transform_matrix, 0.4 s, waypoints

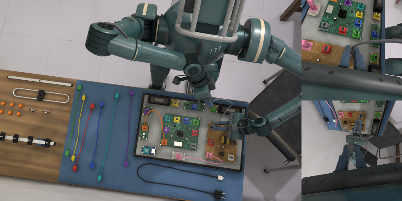R 302 72 312, 36 48 -80, -90 -6 -44, 17. L 355 155 82, 0 -71 -70, -100 -1 0, 11. Base. Camera 565 -121 1420, -21 -2 -98, -15 99 1
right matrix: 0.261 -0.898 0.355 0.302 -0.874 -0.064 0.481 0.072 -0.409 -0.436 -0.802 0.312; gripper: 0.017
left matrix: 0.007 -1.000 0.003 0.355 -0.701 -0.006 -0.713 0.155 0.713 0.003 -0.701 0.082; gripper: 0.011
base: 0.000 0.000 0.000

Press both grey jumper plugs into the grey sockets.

right matrix: 0.260 -0.898 0.355 0.302 -0.875 -0.063 0.480 0.071 -0.409 -0.436 -0.802 0.312; gripper: 0.000
left matrix: 0.005 -1.000 0.001 0.356 -0.706 -0.004 -0.708 0.155 0.708 0.003 -0.706 0.075; gripper: 0.001
base: -0.001 0.000 0.000
